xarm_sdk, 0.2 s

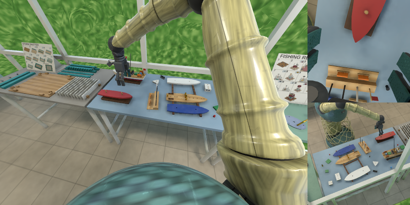R 789 88 1002, 0 0 -100, 94 -34 0, 106. Base. Camera 130 -14 1409, 70 -12 -71, -16 -99 0
arm.set_servo_cartesian([788.8, 87.9, 1002.3, 179.8, 0.1, 70.1])
arm.set_gripper_position(807)
base.move(0.0, 0.0, 0.0)

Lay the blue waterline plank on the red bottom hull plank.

arm.set_servo_cartesian([768.5, 37.5, 1006.1, 180.3, 0.2, 70.6])
